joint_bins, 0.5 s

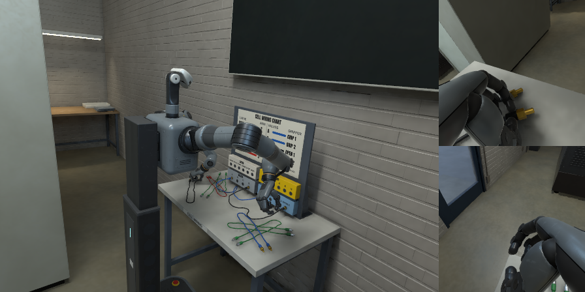R joints 97 113 -123 119 -101 95 31, 290 -492 225, 19 -48 -86, -98 -4 -20, 8, tips 17 29 108, 25 63 109, 6 44 75, -13 40 67. L joints 76 53 -124 78 -90 73 14, 434 376 10, 19 24 -95, 83 -56 2, 1, tips 17 -32 107, 25 -56 108, 6 -44 72, -13 -40 64. Torso joints 745. Base. Camera -542 -1182 807, 58 77 -27, 81 -59 6

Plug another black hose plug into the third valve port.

128 127 128 127 129 127 129 24 128 128 128 128 128 128 128 128 128 128 128 128 168 155 128 176 125 152 134 0 129 125 128 128 130 127 128 128 126 128 127 126 128 128 128 128
